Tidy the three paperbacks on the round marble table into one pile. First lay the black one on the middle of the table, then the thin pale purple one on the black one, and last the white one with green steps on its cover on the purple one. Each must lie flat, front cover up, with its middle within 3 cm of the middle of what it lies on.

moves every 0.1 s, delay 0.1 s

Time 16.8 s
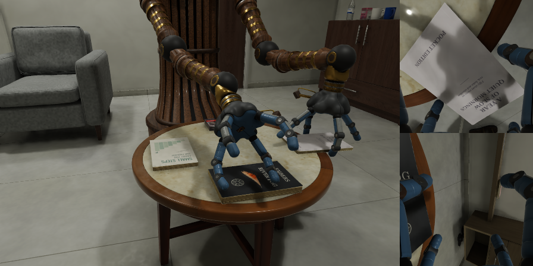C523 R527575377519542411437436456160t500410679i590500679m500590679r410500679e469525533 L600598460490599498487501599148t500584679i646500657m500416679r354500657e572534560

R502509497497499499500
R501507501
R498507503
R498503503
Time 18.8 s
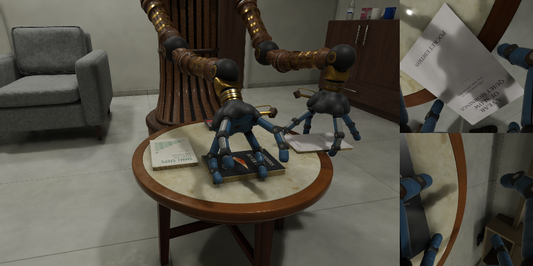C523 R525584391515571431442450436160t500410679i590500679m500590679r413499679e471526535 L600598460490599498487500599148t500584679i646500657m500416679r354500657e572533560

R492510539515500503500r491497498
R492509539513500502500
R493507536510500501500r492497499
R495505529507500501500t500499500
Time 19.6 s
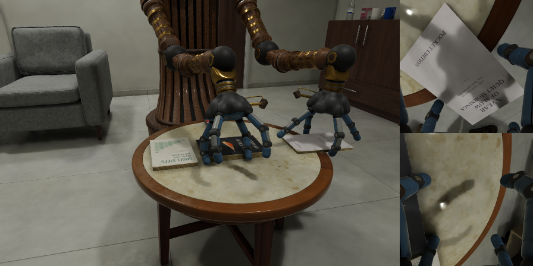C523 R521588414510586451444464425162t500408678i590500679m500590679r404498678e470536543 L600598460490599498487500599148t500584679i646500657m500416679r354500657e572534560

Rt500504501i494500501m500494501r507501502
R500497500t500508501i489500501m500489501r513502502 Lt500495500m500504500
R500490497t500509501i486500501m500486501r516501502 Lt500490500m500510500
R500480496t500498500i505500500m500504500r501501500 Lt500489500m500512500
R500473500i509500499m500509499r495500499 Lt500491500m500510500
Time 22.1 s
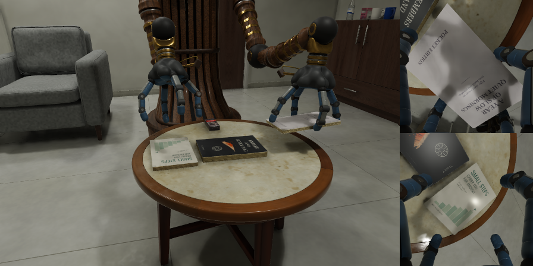C523 R472570455510590457407494465160t500410679i590500679m500589679r410500679e452559572 L583576458491599490486509599127t500576679i616500677m500429678r384500677e564537562

R469500526504510496500 L479477497497500500500t500468494
R479500518503507497500 L486484498
R488500510502504499500 L493491499
R495500504 L498496500
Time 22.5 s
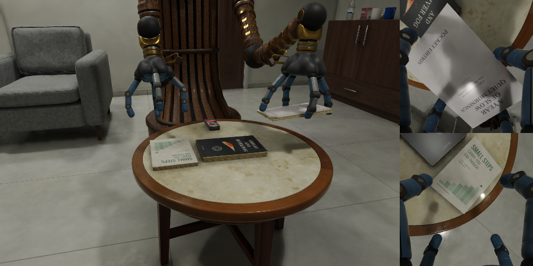C523 R460570465511591460403501478160t500410679i590500679m500589679r410500679e446563579 L575567457492599486485512598127t500576679i616500677m500429678r384500677e560537561

hold
hold
L490498499
L478498497501500501500
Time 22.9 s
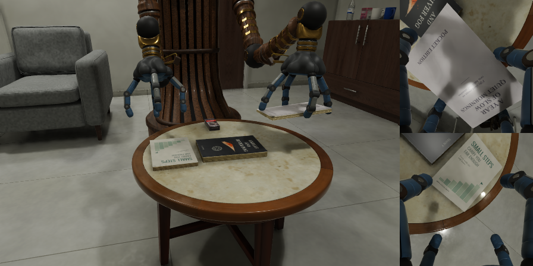C523 R460570465510591460402501478160t500410679i590500679m500589679r410500679e446563580 L575567457491599487485512598127t500576679i616500677m500429678r384500677e560537560

L465498495502500501500
L456499494503499501500
L450499493503499501500
L449498493503500501500m499544489
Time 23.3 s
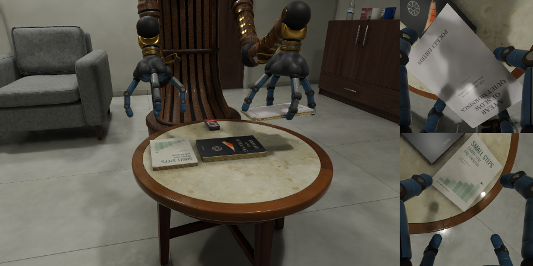C523 R460570465510591461402501478160t500410679i590500679m500589679r410500679e446563580 L558567454490599490484508598127t500576679i616500677m500429678r384500677e554535558

L449498493503500501500
L449500493503499502500
L452504493503499502500
L458510494503500501500
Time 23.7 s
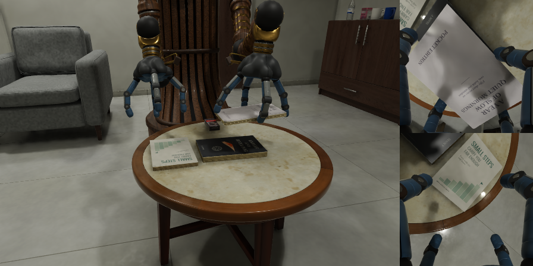C523 R460570465510591461402501478160t500410679i590500679m500589679r410500679e446563579 L535568451488599495483503598127t500576679i616500677m499429678r384500677e545531554

L469518496
L481526498500500501500
L492534500
L499536501
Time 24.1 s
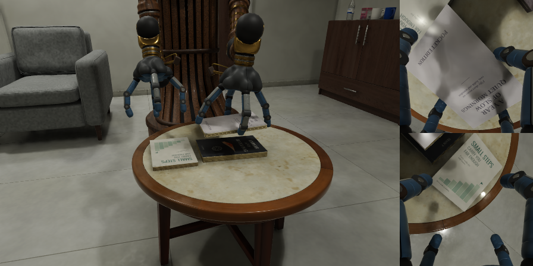C523 R460570465510591461402501478160t500410679i590500679m500589679r410500679e446563580 L523577449488599498483500599127t500576679i616500677m499429678r384500677e539528552

L502530501
L502521501
L501515501
L501512501
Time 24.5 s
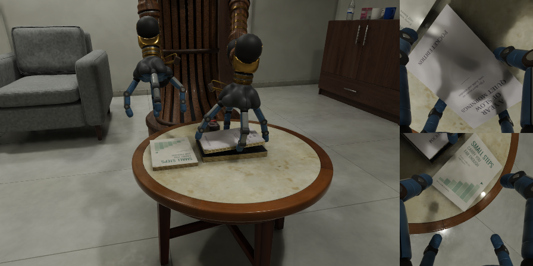C523 R460570465510591461402501478160t500410679i590500679m500589679r410500679e446563580 L523590449488599498483500599127t500576679i616500677m499429678r384500677e539530554

L501506501
L501501501t500476497m501534494
L500499501t500492499m500512499
Lt500501500m500499500
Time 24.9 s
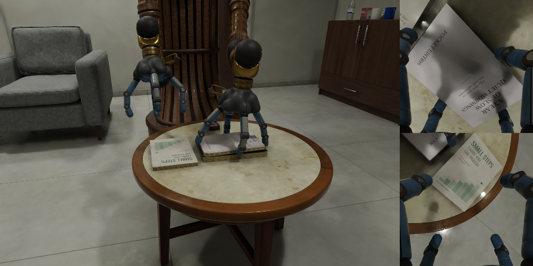C523 R460570465510591461402501478160t500410679i590500679m500589679r410500679e446563580 L523593449487599498483500599128t500576679i616500677m499429679r384500677e539531555

Lt500501500m500499500
Lt500501500m500499500
Lt500502500m500498500
Lt500508501i507500497m500493500r493500497
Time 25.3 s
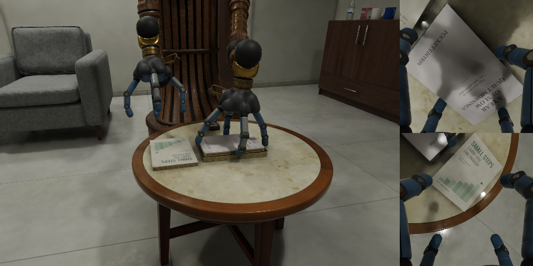C523 R460570465510591461402501478160t500410679i590500679m500589679r410500679e446563580 L523593449487599497483500599132t500579679i616500677m499427679r384500677e539531555

Lt500515501i518500490m501484500r482500490
Lt500512500i520500489m501486500r480500489
Li516500490m501491500r484500490
Lt500500499i512500491m500498500r488500491
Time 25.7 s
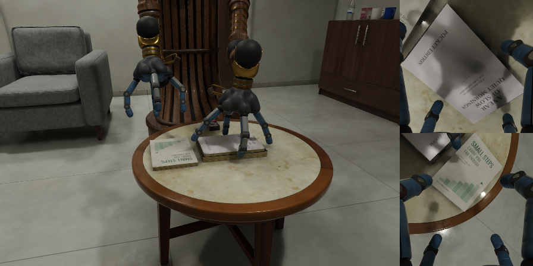C523 R460570465510591461402501478160t500410679i590500679m500589679r410500679e446563580 L523593449487599497483500599160t500592680i633500668m500413679r367500668e539531555

Lt500498499i510500492r490500492
Lt500497500i508500494r492500494
Lt500497500
Li502500498r498500498
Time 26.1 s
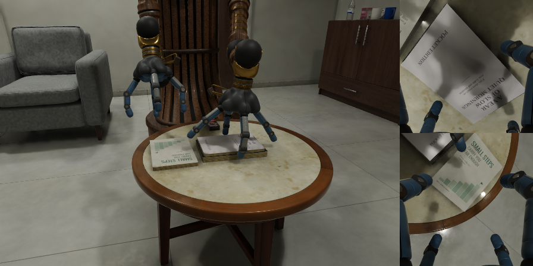C523 R460570465510591461402501478160t500410679i590500679m500589679r410500679e446563580 L523593449487599497483500599159t500590679i645500659m500412679r355500659e539531555

Lt500498500
Li501500499r499500499
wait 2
Rt500499500i503500500m500501500r497500500
Rt500494501i518500498m500506501r488500498
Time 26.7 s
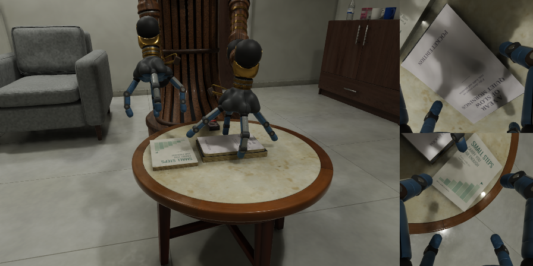C523 R460570465510591461402501478160t500410679i590500679m500589679r410500679e446563580 L523593449487599497483500599156t500588679i646500657m500412679r354500657e539531555

Rt500489501i538500491m500513501r462500491
Rt500483500i542500487m500517500r455500485
Rt500488499i537500483m500514499r460500482
Ri522500486r477500486
